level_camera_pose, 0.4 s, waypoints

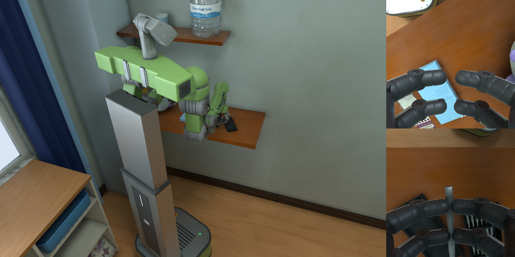R 131 1106 1491, 0 100 -1, -94 1 34, 1, tips 18 -9 129, 18 8 130, -18 9 129, -18 -8 130. L -175 1036 1636, 0 100 0, -64 0 77, 8, tips 18 12 131, 18 -12 131, -18 -12 131, -18 12 131. Base. Camera 2093, -3 61 79, 100 4 0
R533777623500600499406501534001t500500500i500500500m500500500r500500500 L456759659500600500436500577008t500500500i500500500m500500500r500500500 B500500500

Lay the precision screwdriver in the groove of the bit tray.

R519784645500600500402500518000t500509495i500482487m500482488r500519486
